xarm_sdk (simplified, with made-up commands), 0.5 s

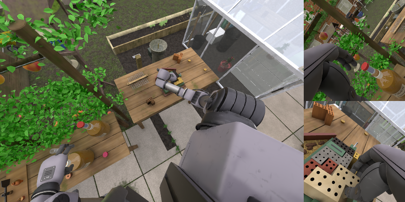R 307 -586 131, 2 -1 -100, -51 -86 0, 25, tips 15 26 124, 22 66 125, 5 66 126, -12 43 56, -28 40 51. L 480 201 422, 34 -2 -94, -63 74 -24, 72, tips 15 -4 124, 24 -90 126, 5 -90 125, -11 -40 66, -27 -38 59. Base. Head -60 69. Camera 188 -48 954, 18 -31 -93, -87 -50 0
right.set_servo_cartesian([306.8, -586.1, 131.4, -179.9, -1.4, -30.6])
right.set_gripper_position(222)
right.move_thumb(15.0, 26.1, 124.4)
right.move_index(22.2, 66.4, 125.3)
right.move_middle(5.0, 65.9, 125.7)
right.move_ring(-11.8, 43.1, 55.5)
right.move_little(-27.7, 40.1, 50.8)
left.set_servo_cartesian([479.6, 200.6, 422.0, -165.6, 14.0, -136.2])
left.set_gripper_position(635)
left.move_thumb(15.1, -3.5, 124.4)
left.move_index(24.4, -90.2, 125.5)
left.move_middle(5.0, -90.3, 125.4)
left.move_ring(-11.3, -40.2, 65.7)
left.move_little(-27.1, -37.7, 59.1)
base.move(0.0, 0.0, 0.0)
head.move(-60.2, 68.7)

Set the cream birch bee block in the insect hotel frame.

right.set_servo_cartesian([307.0, -586.9, 115.0, -179.9, -1.5, -30.6])
right.set_gripper_position(93)
right.move_thumb(17.8, 54.2, 114.4)
right.move_index(21.2, 52.4, 121.1)
right.move_middle(5.0, 50.5, 119.5)
right.move_ring(-11.7, 43.2, 55.5)
right.move_little(-27.5, 40.2, 50.7)
left.set_servo_cartesian([479.7, 200.5, 422.0, -165.6, 14.0, -136.2])
left.set_gripper_position(634)
left.move_thumb(15.0, -3.8, 124.4)
left.move_index(24.0, -90.0, 125.5)
left.move_middle(5.0, -90.1, 125.4)
left.move_ring(-11.4, -40.2, 65.8)
left.move_little(-27.4, -38.1, 59.0)
